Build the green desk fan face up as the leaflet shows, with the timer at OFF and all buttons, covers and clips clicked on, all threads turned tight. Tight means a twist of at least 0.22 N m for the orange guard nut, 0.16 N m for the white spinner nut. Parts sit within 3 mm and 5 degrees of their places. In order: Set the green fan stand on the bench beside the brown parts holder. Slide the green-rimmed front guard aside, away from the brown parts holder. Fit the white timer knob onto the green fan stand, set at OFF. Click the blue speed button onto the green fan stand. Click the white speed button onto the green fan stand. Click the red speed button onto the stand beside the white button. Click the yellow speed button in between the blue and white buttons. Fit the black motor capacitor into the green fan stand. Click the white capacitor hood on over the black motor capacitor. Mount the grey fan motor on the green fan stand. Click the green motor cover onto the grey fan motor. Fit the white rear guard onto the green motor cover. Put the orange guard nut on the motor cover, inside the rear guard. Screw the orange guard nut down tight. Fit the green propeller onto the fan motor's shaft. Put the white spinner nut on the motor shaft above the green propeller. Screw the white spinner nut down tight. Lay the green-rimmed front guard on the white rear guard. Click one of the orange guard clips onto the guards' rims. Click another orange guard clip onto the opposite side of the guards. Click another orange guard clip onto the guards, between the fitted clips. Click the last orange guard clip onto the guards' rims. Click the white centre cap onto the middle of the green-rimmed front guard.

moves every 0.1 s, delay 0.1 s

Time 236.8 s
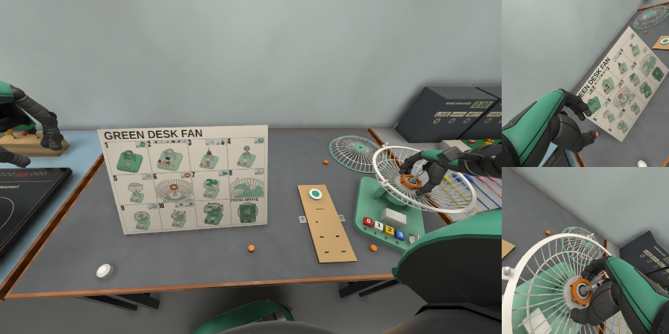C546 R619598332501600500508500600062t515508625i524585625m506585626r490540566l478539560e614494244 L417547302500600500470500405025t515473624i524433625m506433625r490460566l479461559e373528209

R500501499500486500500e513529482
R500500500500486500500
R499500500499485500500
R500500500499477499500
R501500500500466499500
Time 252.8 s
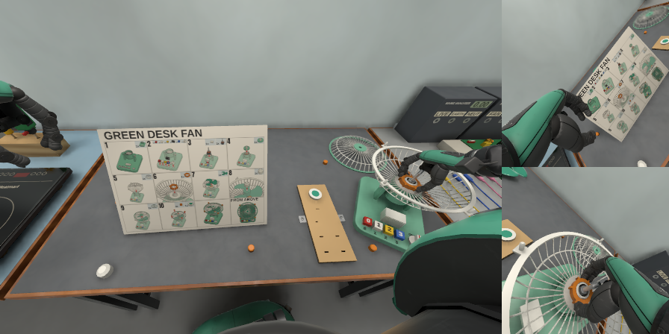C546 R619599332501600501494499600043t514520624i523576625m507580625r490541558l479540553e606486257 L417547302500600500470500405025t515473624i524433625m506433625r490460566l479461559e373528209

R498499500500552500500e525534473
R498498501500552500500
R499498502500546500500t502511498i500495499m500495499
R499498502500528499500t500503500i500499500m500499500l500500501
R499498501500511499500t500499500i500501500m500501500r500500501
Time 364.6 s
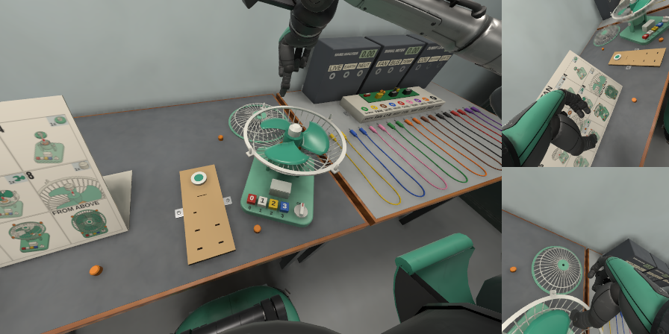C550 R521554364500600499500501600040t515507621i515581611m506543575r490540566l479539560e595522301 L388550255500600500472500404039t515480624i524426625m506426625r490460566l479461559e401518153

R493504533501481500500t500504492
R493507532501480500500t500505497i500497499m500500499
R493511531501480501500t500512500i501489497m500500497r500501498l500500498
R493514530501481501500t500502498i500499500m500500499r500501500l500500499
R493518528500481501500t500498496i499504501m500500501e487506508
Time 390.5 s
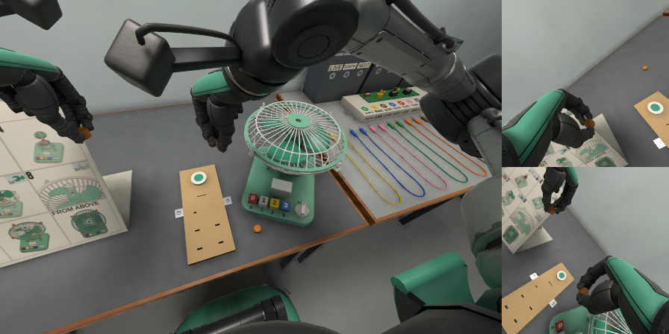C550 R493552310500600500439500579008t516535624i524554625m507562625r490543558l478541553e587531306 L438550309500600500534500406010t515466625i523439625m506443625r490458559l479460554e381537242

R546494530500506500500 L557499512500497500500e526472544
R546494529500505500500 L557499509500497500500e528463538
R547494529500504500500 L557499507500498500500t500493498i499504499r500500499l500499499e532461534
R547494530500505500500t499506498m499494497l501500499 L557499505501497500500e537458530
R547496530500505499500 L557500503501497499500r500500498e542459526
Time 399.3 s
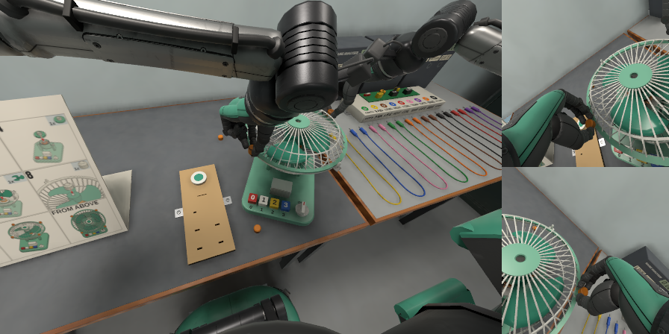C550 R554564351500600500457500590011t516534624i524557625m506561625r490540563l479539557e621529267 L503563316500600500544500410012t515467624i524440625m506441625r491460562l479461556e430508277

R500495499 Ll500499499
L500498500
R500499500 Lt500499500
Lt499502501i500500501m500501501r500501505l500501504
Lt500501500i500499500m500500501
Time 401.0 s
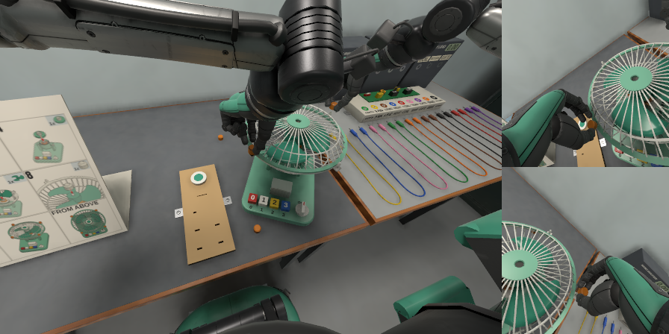C550 R554559351500600500457500590010t516534624i524557624m506561625r490541561l478540556e621529268 L503561316500600500544500410018t515469625i524437625m506437625r490460566l478461559e430507276

hold
R500503499
R500506498
R500509499
R500509500
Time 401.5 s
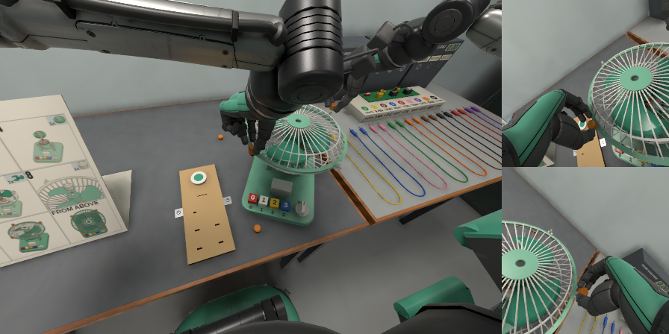C550 R554561351500600500457500590010t516534624i524557624m506561625r490541561l478540556e621529268 L503561316500600500544500410018t515469625i524437625m506437625r490460566l478461559e430507276

R500510500
R500510499
hold
hold
R500500500
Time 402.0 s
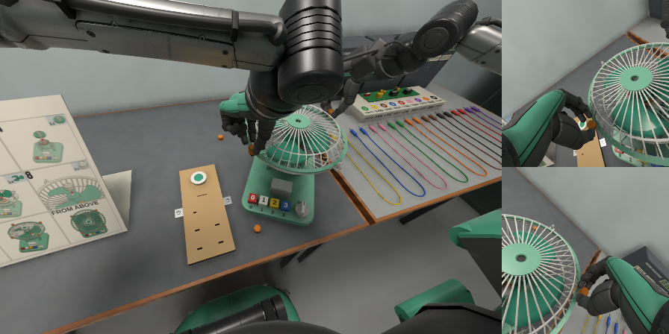C550 R554564351500600500457500590010t515534624i524557624m506562625r490541561l478540556e621529267 L503561316500600500544500410018t515469625i524437625m506437625r490460566l478461559e430507276

hold
Rt500502499 Lt500501500
R500499499t500501500m500499500 L500499499
R500498499t500499500i500501500m500501500 L500498499
Rt500499500i500502500m500502500
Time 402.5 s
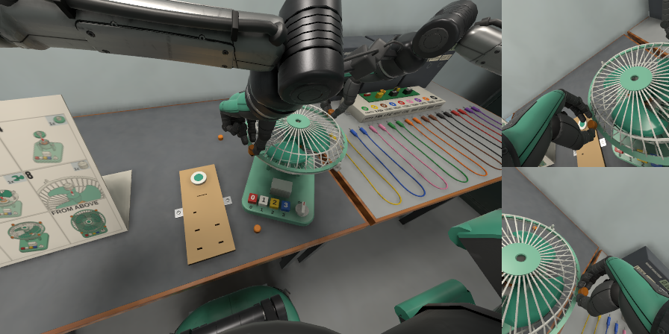C550 R554565351500600500457500590011t516533624i524557624m506562625r490541561l478540556e621529267 L503561316500600500544500410018t515470625i524437625m506437625r490460566l478461559e430507276

R500498500t500498500i500503500m500502500
R501495499t500498500 L501499500
R502492499i500502500 L501498499
R503492499t500499500i500503501r500500502l500500502 L502497499
R502494499t500502500i500500501m500497500r500499505l501499504 L501497499t500496500i500502500m500503500
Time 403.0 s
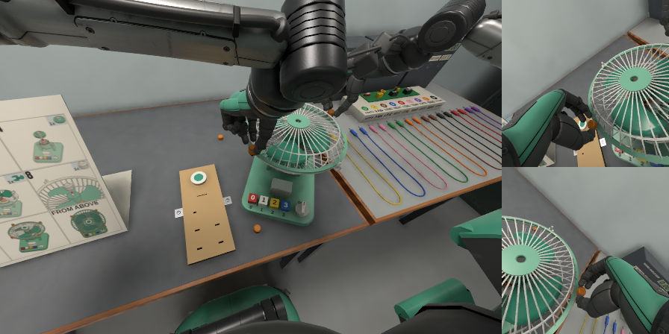C550 R554562350500600500457500590016t515531624i524560624m506564626r490541561l478540556e621528267 L503560316500600500544500410019t515470625i524437625m506437625r490460566l478461559e430507276

R501495500t500504501i500497501m500495500 L501498499t500493500i500504500m500505500
Rt500504500i500496500m500494500 L500498499i500504500m500505500
R500499500t500505500i500496500m500495500 Li500505500m500504500
Rt500506498i500497499m500497499 L500500500t500495498i500502499m500502499l501500500
R500501499t500501500i500499500m500499500 L500501500t501489496i499505498m500505497r500499498l501500499
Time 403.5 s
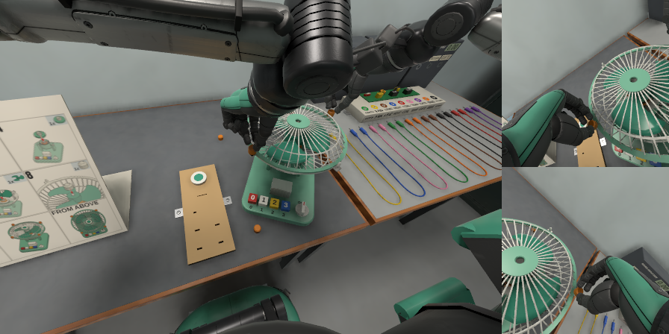C550 R555561350500600500457500590005t515537624i524557625m506557625r490540566l479539559e621528267 L503560315500600500544500410005t515463624i524442625m506443625r490460566l478461559e431506276

R500502500t499500500 L500502500t500501500i500501500m500501500r500500501l501500500
R500503500 L500503500t500504501i500500501r500500501
R500505500 L499505500l500500501
R501507500 L499507500
R502511499 L498509500
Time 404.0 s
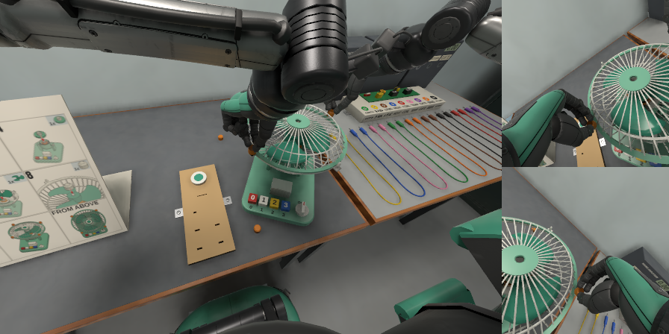C550 R555562351500600500457499590004t515537624i524557625m506556625r490540566l479539559e621528266 L503561316500600500544500410004t515463624i524443625m506445624r490460566l479461559e431507277

R503514499 L498513499m500498501
R503516499 L498515499m500497502e499503501
R503518499t501501500i500499500m500504503 L498518499t500494498i500502499m500498502r500500499
R503520499t501507498i499496499m500502502r500500499l500500499 L498520499t500493498i499503499r500500498l500500498
R503519499r500500497l500500498 Lm500499503r500500497
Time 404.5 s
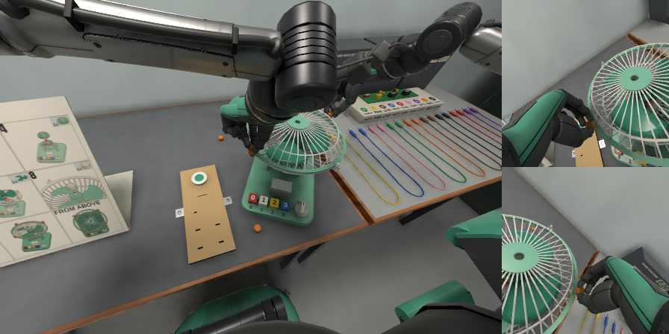C550 R555564352499600502457497590003t515537624i524558626m506553621r490540566l479539559e622528267 L503563317501600502544502410003t516463624i524444625m506446621r490460566l479461560e430508278

R503517500 L498518500l500500497
R502511500r500501498l500500498 L500511499r500499498
R500503499t501504499i499496499m500502503 L501504499t500494498i500502499m500499503
R499498499t500501500i500499500m500500501r500500501l500500501 L502499499t500498500i500501500m500499501r500500501l500500501
R499495499t500499500i500501500m500500499 L502495498t500501500i500499500m500499499
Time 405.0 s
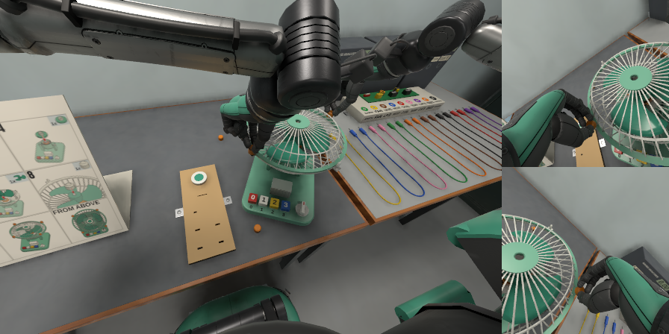C550 R555563351500600500457500590002t515539624i524558626m506554622r490541563l478539557e622528266 L503562316500600500544500410003t516463624i524443625m506447621r490459563l478461557e430507277

R499494499t500497500i500502500m500501499 L501494498t500502500m500498499
Rt500496500i500503500m500502499 Lt500504500i500498500
Rt500493501i500506500m500508502r500500501 L500498500t500506500i500494500m500493502r500500501l501500501
R500499500m500508503l501500501 Lm500493503
Rt500496500i500503499m500506503r500500501 Lm500494504r500500502l501500501
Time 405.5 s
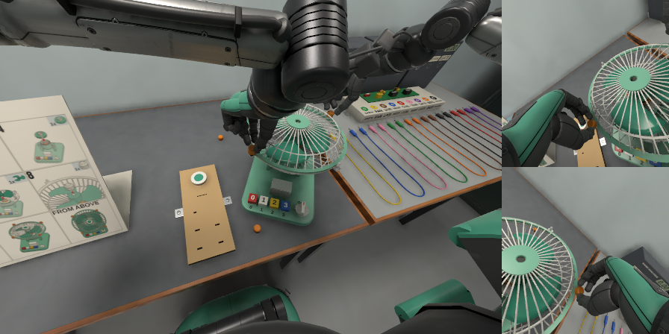C550 R555562350500600500457500590012t515533624i524563626m506559622r490540565l478539558e621528267 L503561316500600500544500410012t515468624i524438625m506442621r490460564l478461558e431507277

Rt500498500r500500501 Lm500497503l500500501
R499501500i500499500m500501502 Lm500498501
R498506500 Lm500499500
R496511500t500503500i500498500m500499500 Lm500499500
R497510500t500505500i500494500m500495500 Lm500499501
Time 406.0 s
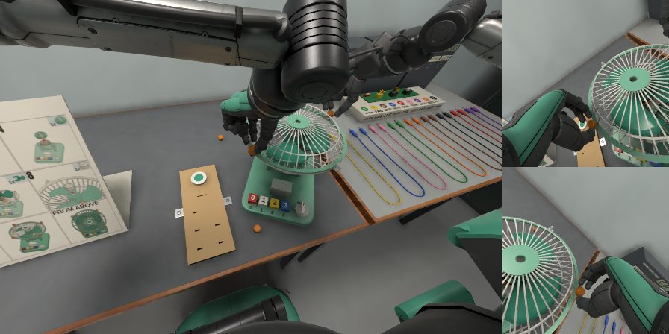C550 R554564351500600500457500590017t515531624i524563626m506563625r490540566l479539559e621528267 L503561316500600500544500410018t515470624i524436625m506437625r490460566l478461559e431507276

Rt500502500i499498500m500499500
R500503500t501504499i499498499m500498499r500500498l500500499
Rm500497498r500500497l500500497
R499501499t500506498i500497499m500495498
Rt500503499i500498500m500496499r500500497l500500497
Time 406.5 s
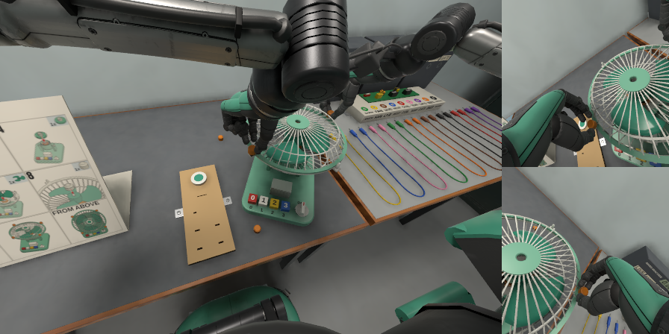C550 R554565351500600500457500590011t516534624i523559625m506562625r490540563l479539557e621528267 L503561316500600500544500410018t515470624i524436625m506436625r490460566l478461559e431507277

R498500499i500499500l500501498
Rr500501498
Rt500503499
Rt500504499m500495499
R499500499t500505499r500500499
Rt500503499m500496499l500500499
R500500499t500501500m500499499l500500499
Rt500499500m500501500r500500501l500500501
Rt500498500i500502500m500501500r500500501l500500501
Rm500501500
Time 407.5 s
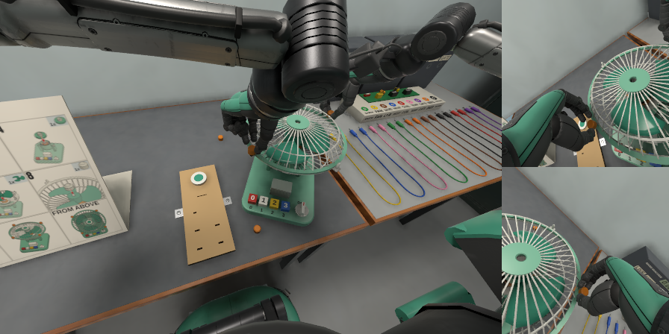C550 R554565350500600500457500590012t515533624i523558625m506563626r490541560l478540555e621528267 L503561316500600500544500410018t515470624i524436625m506436625r490460566l478461559e431507276

hold
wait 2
R499498500i500502500m500500499 L498505500t500499500i500501500m500502499
R499496501t500502500i501501501m500496499r500499505l501499505 L497509500t500497500i500502500r500500498l501500499
R500498501t500501500i501502501m500498499 L497509500i500504500m500505500r500500501l501500500
R500502500t500503499i500500501m500497499r500500502l501500502 L499506500t500497500i500505500r500500501l500500501
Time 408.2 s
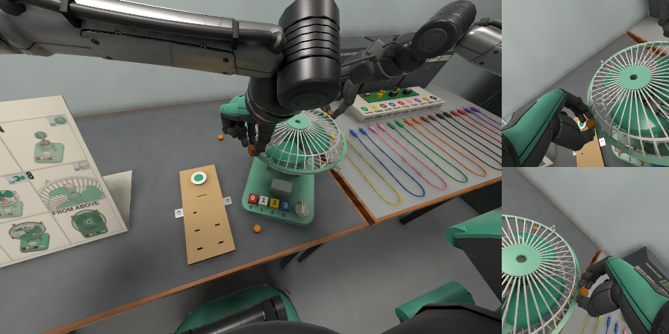C550 R553564351500600500457500590014t515533624i524560625m506563625r490540564l479539558e621529267 L503563316500600500544500410015t516468624i524438625m506438625r490460565l479461559e430508277

Rr500501498l500500498 L500504500t499497500i500499500m500504500r500500501
Rt500503499i500499499r500500497 Lt500499500i500501500m500500499
Rr500500497l500500498 Lt500498499i500501499r500500497l500500498
Rt500502500l500501498 L500501500t501496499i500503499m500501499
R500499500m500497499 L500499500r500500497l501500497
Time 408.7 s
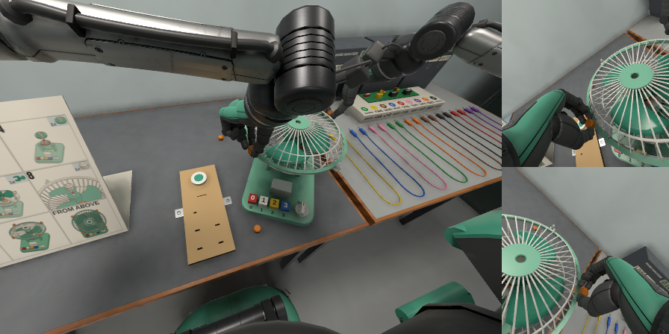C550 R553565351500600500457500590012t515534624i523560624m506563625r490540562l479540556e621529267 L502564316500600500544500410012t515467624i524439625m506441624r490460564l478461558e430508277

R500496500i500500501r500501499 L500497500r500500497
R500494500 L500494500m500501500r500499498l501499498
R500492500 L500493500r500499498
Rm500498500 L500494499
Rt500502499i500499499 Ll500500499
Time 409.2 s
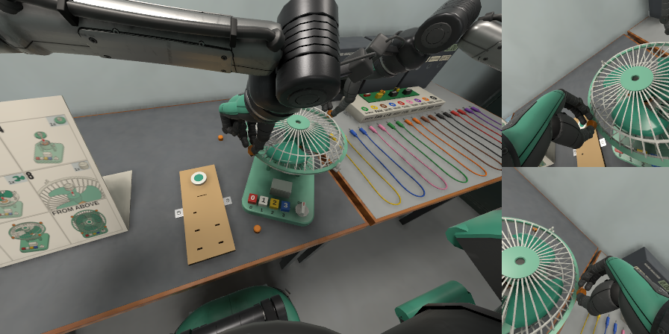C550 R553563351500600500457500590010t515535624i523560625m506560624r490541561l478540555e621529267 L502562316500600500544500410007t516464623i524441624m506442624r490459561l479460556e430508277

Lt499500500i500501500
Rt500499501i500499500m500499500r500499505l501499504 Lt499502501i500499501m500500501r500501505l500501504
Rt500498501i500501501m501500500 L500500500t499501501i500498501m500499501
Rt500501500i500500501m500499500r499500502l500499501 Lt500498500i499500500m500501500r500500502l500500502
Rt500496500i500503500m500503500r499500502l500500501 Lt500499500i500502500m500501500r500500501l500500501
Rt500491501i500508500m500508501r500500501 Lt500502500i501500500m500499500
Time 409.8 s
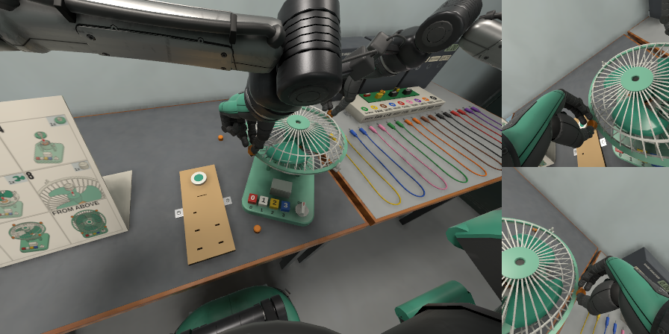C550 R553563351500600500457500590009t515536624i523560625m506560625r490540565l479539559e621529267 L502562316500600500544500410008t515464624i523440625m506442625r490460565l479461559e430508277

R500499500 Lt500507501i501495501m500494501
Lt500509500i500492500m500491500
Rm500501500 Lt500508500i500493500m500492500
hold
Lt500502500i500498500
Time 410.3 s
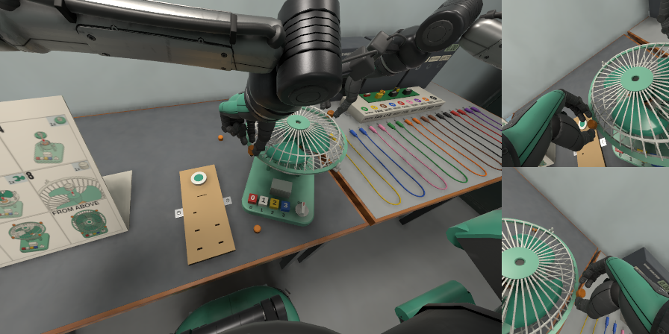C550 R553563351500600500457500590025t515527625i523567625m507567626r490540566l479539559e621529267 L503562316500600500544500410022t515472624i524435625m506434625r490460566l479461559e430508277

hold
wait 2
R500499499 L500499500
R500495499 L500495500
R500489499 L499490501e498493497
R500484500 L494488512500504500500e492495496
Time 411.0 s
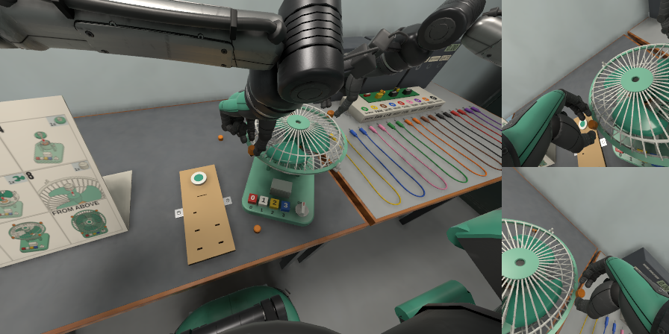C550 R553561351500600500457500590026t515527625i523568625m506567626r490540566l479539559e621529267 L503560316500600500544500410026t515474624i524433625m506432625r490460566l479461559e430507276

R500481500 L487490527500508500500e486500496
R500482500 L480500540500512500500e480508497
R499483500 L477509547501515500500e479511497
R499489500 L476516549501517500500e480516498
L477519548500519499500e482519499
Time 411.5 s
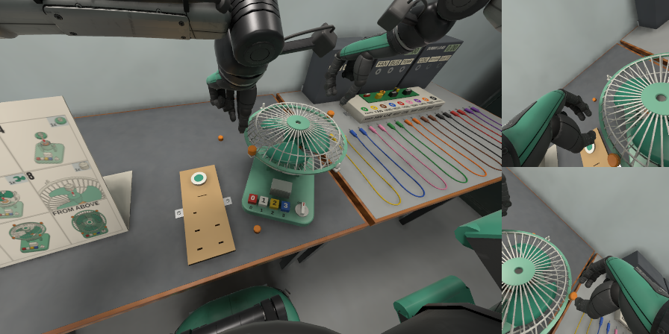C550 R553552351500600500457500590026t515527625i523568625m506567626r490540566l479539559e620529270 L493561336499600500523500403026t515474624i524433625m506432625r490460566l479461559e421510275

L477520547500520499500
L477523545501520500500
L479526544501520500500
L480531542501519499500
L482537538501518499500
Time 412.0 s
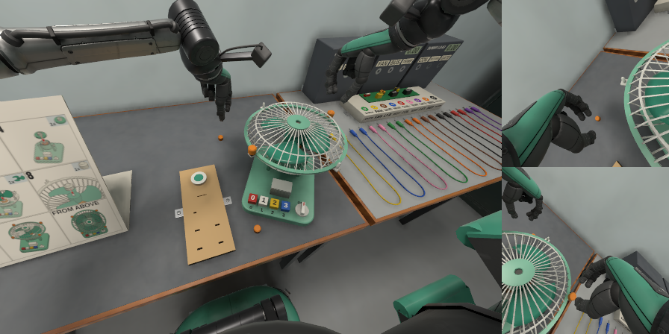C550 R553552351500600500457500590026t515527625i523568625m506567626r490540566l479539559e620529270 L482573359500600499488499401026t515474624i524433625m506432625r490460566l479461559e417523276

L484543532501517499500e506528505
L489546523501515500500
L494546514501513500500
L498538506501508499500
L500524502
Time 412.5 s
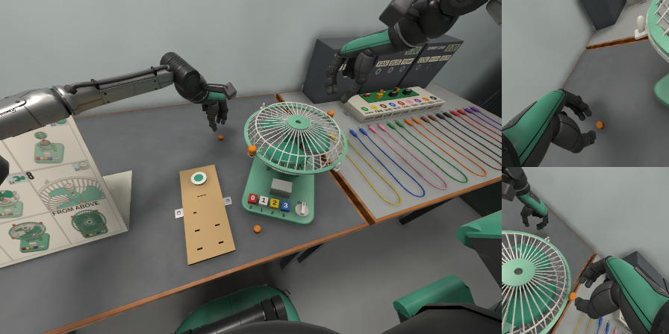C550 R553552351500600500457500590026t515527625i523568625m506567626r490540566l479539559e620529270 L476594370500600499465499406026t515474624i524433625m506432625r490460566l479461559e420535278

R500499499 L501511500
hold
hold
hold
L501503503
L502507506500501501500
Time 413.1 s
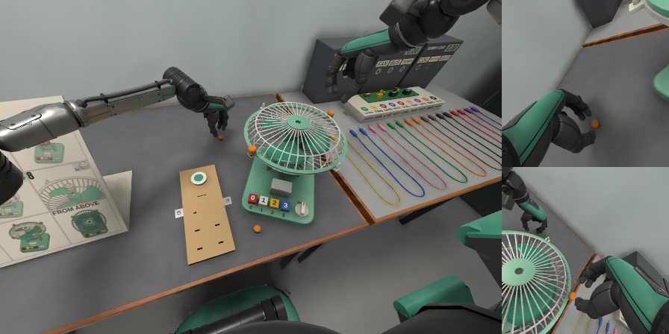C550 R553552350500600500457500590026t515527625i523568625m506567626r490540566l479539559e620529270 L477598370500600500464500407026t515474624i524433625m506432625r490460566l479461559e421539278

L503511505
L501513502500500500500
L500515500
L499514500t500497500i500503500m500503500
L500509500t500495500i500505500m500505500
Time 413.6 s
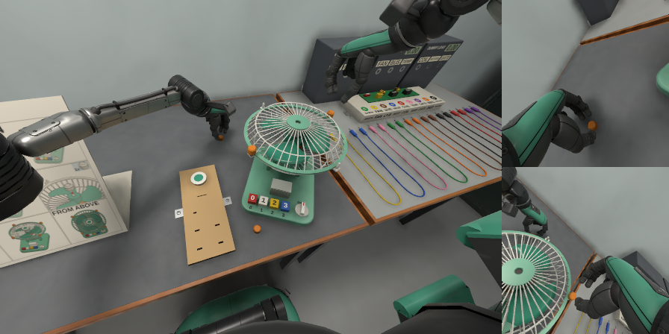C550 R553552350500600500457500590026t515527625i523568625m506567626r490540566l479539559e620529270 L477605372500600500464500407026t515474624i524433625m506432625r490460566l479461559e425543278

L500504500t500495500i500505500m500505500
Lt500496500i500505500m500505500
L500500499t500496500i500505500m500505500
Lt500496500i500505500m500505500
Lt500501500m500505500
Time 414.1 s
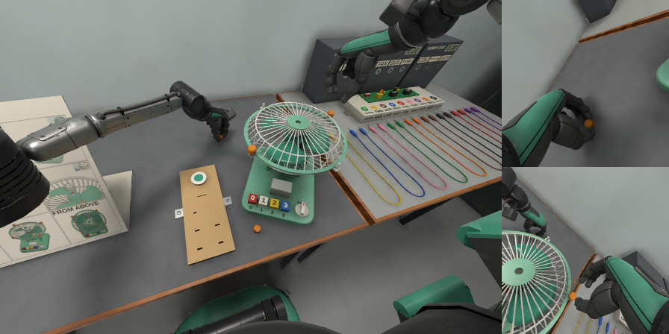C550 R553552350500600500457500590026t515527625i523568625m506567626r490540566l479539559e620529270 L477607372500600500464500407013t515468624i524440626m506440625r490460566l479461559e425543278

Lt500498499i499502499m500501499
L500499500t501492498i499503499m500501499r500500499l500500499
L500495500t501490498m500501499r500500497l501500497e499494501
L500490500m500502499
Li499505498m500503498r500500497l501500497
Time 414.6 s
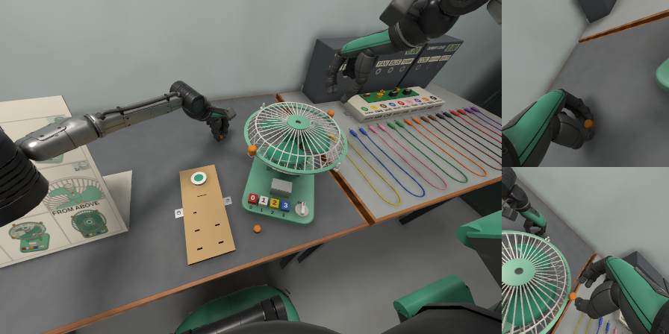C550 R553552350500600500457500590026t515527625i523568625m506567626r490540566l479539559e620529270 L477606372500600500464500407010t515466624i524441626m506441625r490460564l479461558e425542278

Lt500494498m500504498r500500497
Ll500500498
L500499500m500503499r500500497l500499498
L499497500
L494485499
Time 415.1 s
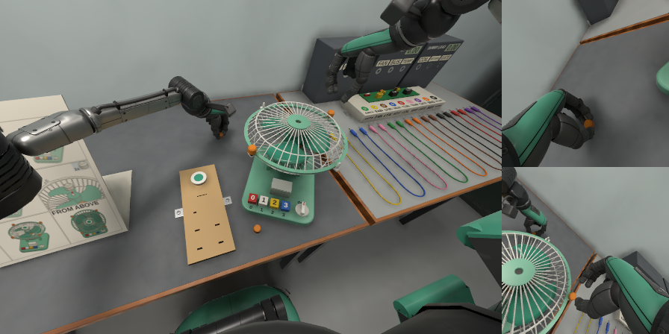C550 R553552350500600500457500590026t515527625i523568625m506567626r490540566l479539559e620529270 L477604372500600500464500407010t515467624i524442625m506442625r491460560l479460554e424541279

L487472497t501492498r499499499l500499499
L478462496
L471459494
L467459494t501493498i499504499r500498499e475480489
L466460494e477480488
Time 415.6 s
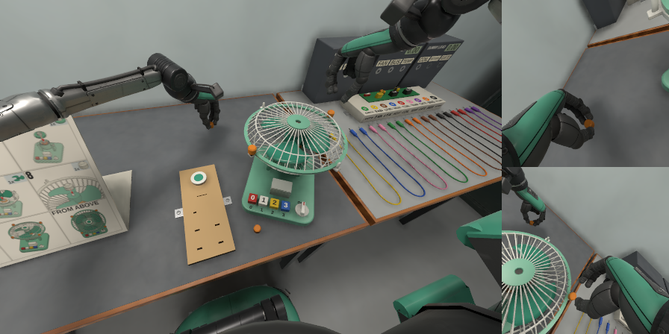C550 R553552350500600500457500590026t515527625i523568625m506567626r490540566l479539559e620529270 L469590370500600500464500407010t515466624i524442625m506442625r490459558l478459553e416535276

L465460494
L465461493
L464462493
L464462493
L464462493
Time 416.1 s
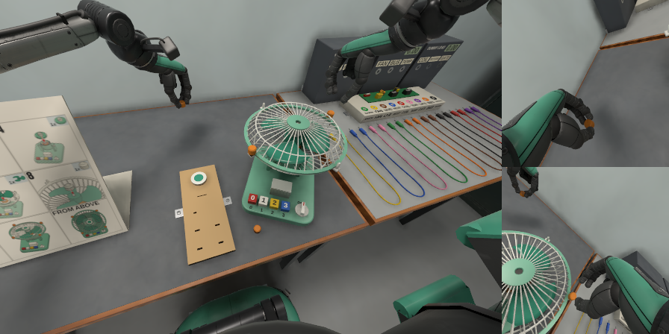C550 R553552351500600500457500590026t515527625i523568625m506567626r490540566l479539559e620529270 L451570367500600500464500407010t515466624i524441626m506442625r490458558l479459553e404527269

L466463493e489486490
L470467495e492485490
L476474496
L487485497
L495495499
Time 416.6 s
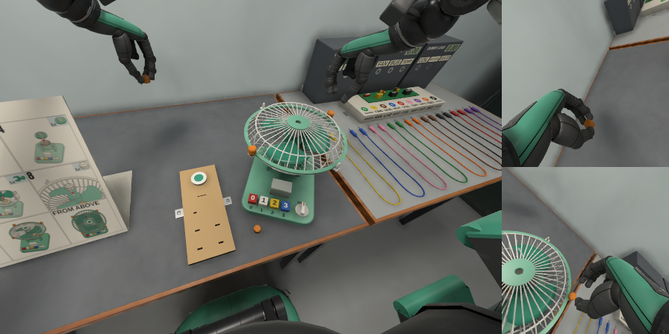C550 R553552351500600500457500590026t515527625i523568625m506567626r490540566l479539559e620529270 L434552364500600500464500407010t515466624i524441626m506442625r490458558l479459553e399520264

hold
hold
hold
hold
B499500497
B496501487
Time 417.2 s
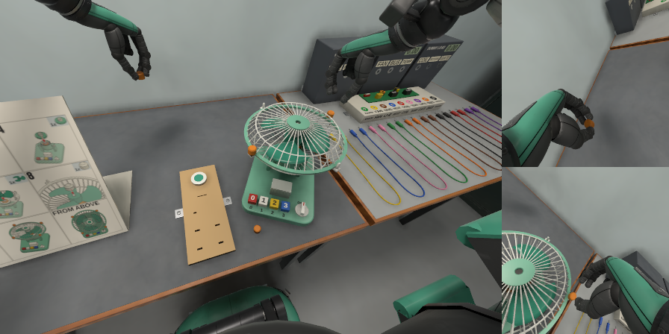C550 R553552351500600500457500590026t515527625i523568625m506567626r490540566l479539559e620529270 L433551364500600500464500407010t515466624i524441626m506442625r490458558l479459553e399520264

B493503472
B489505456
B486507444
B483508434
B481509428
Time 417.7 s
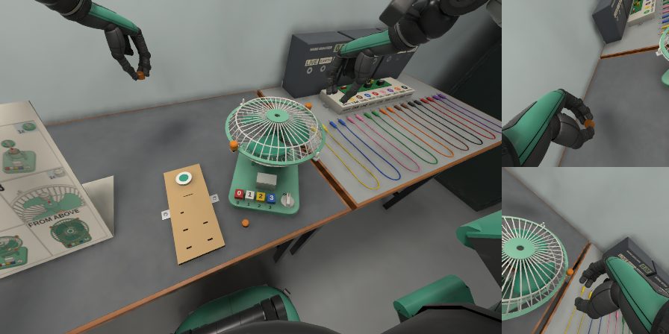C550 R553552350500600500457500590026t515527625i523568625m506567626r490540566l479539559e620529270 L433551364500600500464500407010t515466624i524441626m506442625r490458558l479459553e399520263

B481509424
B481510425
B482509428
B483508434
B486506444
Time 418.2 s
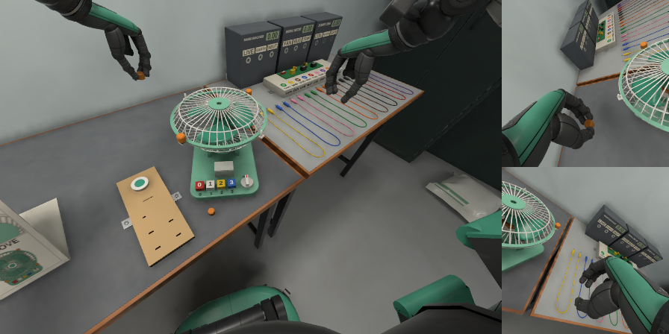C550 R553552351500600500457500590026t515527625i523568625m506567626r490540566l479539559e621529267 L433551364500600500464500407010t515466624i524441626m506442625r490458558l479459553e400520265

L500500500 B489505456
B492503471
B496502485
hold
hold
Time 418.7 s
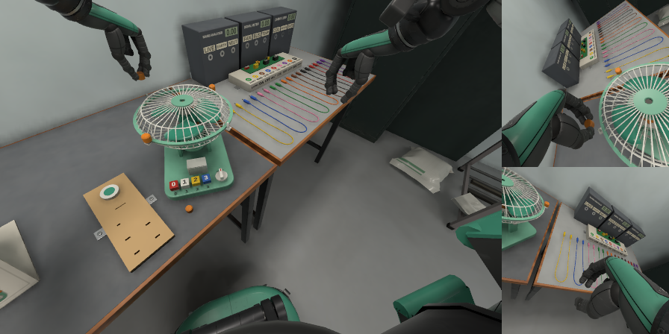C550 R553552351500600500457500590026t515527625i523568625m506567626r490540566l479539559e620529270 L433551364500600500464500407010t515466624i524441626m506442625r490458558l479459553e398520264

hold
hold
hold
hold
hold
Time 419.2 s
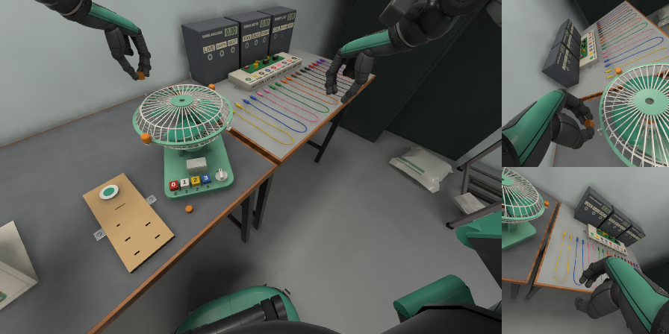C550 R553552351500600500457500590026t515527625i523568625m506567626r490540566l479539559e620529270 L433551364500600500464500407010t515466624i524441626m506442625r490458558l479459553e398520264

R484500492500498500500
R468500482500496500500
R456500475500493500500 Lm500502500
R452500473500492500500
R450500473500491500500
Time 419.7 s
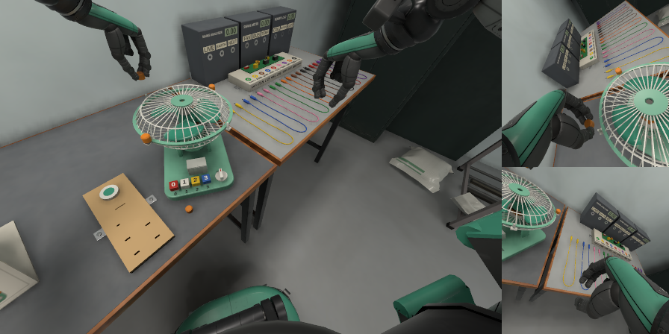C550 R542552345500600500452500588026t515527625i523568625m506567626r490540566l479539559e618530274 L433551364500600500464500407010t515466624i524441626m506442625r490458558l479459553e399520264

R450500472500491500500
R450500472500490500500
R450500472500489500500e474507533
R450500472500489500500e472506533
R450501472500488500500e467506533
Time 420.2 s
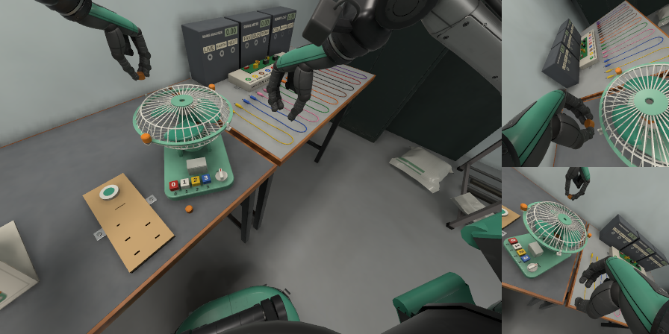C550 R514553329500600500436500577026t515527625i523568625m506567626r490540566l479539559e605535293 L433551364500600500464500407010t515466624i524441626m506441626r490458558l479459553e399520264

R450504472499488500500e463507532
R451507473499488500500
R451511473500489501500
R453516474500489501500
R455522475500489501500
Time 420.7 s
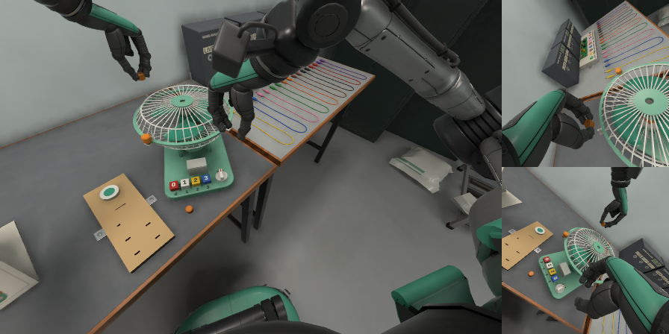C550 R488556315500600500421500562026t515527625i523568625m506567626r490540566l479539559e584540308 L433551364500600500464500407010t515466624i524441626m506441626r490458558l479459553e399520264

R458528477500489500500
R463536479500489500500e472516508
R468543482500490501500e479519503
R476549487500491501500e488523499
R483552490500491501500 Lm500503498
